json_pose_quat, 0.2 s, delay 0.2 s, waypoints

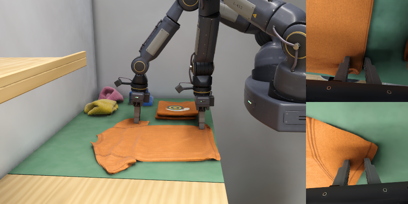R 586 -166 795, 9 0 -100, 6 -100 0, 29. L 325 -113 794, 0 0 -100, 5 -100 0, 28. Base. Camera 355 1081 1192, 13 -96 -25, -99 -12 -2
{"right": {"position": [0.586, -0.166, 0.795], "rotation": [0.001, -0.998, -0.030, -0.047], "gripper": 0.029}, "left": {"position": [0.325, -0.113, 0.794], "rotation": [0.002, -1.000, -0.026, -0.001], "gripper": 0.028}, "base": [0.000, 0.000, 0.000]}

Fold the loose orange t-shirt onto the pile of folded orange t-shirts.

{"right": {"position": [0.586, -0.163, 0.792], "rotation": [0.002, -0.998, -0.030, -0.047], "gripper": 0.019}, "left": {"position": [0.325, -0.109, 0.791], "rotation": [0.000, -1.000, -0.019, -0.003], "gripper": 0.020}, "base": [0.000, -0.001, 0.000]}
